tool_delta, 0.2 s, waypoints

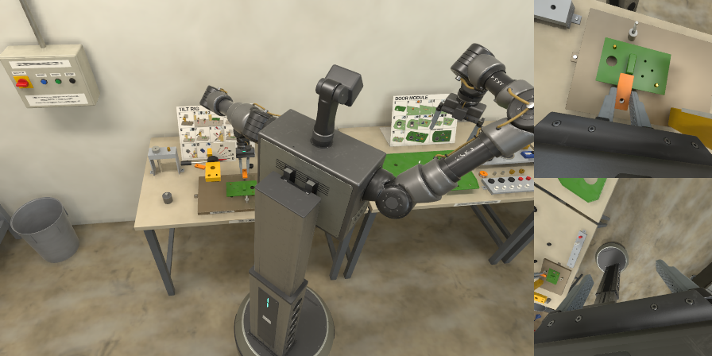R 631 689 909, 0 100 0, 78 0 -63, 110. L -82 1249 1282, 6 87 -49, -99 0 -11, 23. Base. Camera 1341, 2 71 70, 100 -3 0

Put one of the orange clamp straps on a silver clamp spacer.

R500500500 L496501509500500500491 B500500500
